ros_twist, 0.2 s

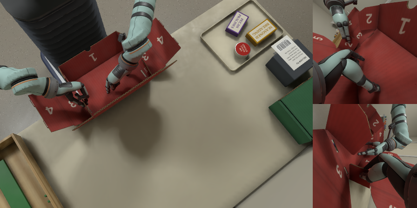R 507 -123 61, 61 1 -79, 0 100 1, 0, tips 11 34 103, 14 44 105, 5 37 53. L 494 11 12, 1 -1 -100, -15 99 -1, 57, tips 14 9 102, 13 -84 105, 5 -37 62. Base. Camera 863 -96 966, -23 17 -96, 59 81 1

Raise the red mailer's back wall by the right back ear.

right_twist: {linear: {x: -0.044, y: 0.001, z: -0.051}, angular: {x: -0.04, y: -0.10, z: -0.02}}
right_gripper: {position: 0.000}
right_thumb: {thumb_x: 0.000, thumb_y: 0.000, thumb_z: 0.000}
right_index: {index_x: 0.000, index_y: 0.000, index_z: 0.000}
right_middle: {middle_x: 0.000, middle_y: 0.000, middle_z: 0.000}
left_twist: {linear: {x: 0.000, y: 0.000, z: 0.000}, angular: {x: 0.00, y: 0.00, z: 0.00}}
left_gripper: {position: 0.042}
left_thumb: {thumb_x: 0.000, thumb_y: 0.000, thumb_z: 0.000}
left_index: {index_x: 0.000, index_y: 0.000, index_z: 0.000}
left_middle: {middle_x: 0.000, middle_y: 0.000, middle_z: 0.000}
cmd_vel: {linear: {x: 0.000, y: 0.000}, angular: {z: 0.00}}
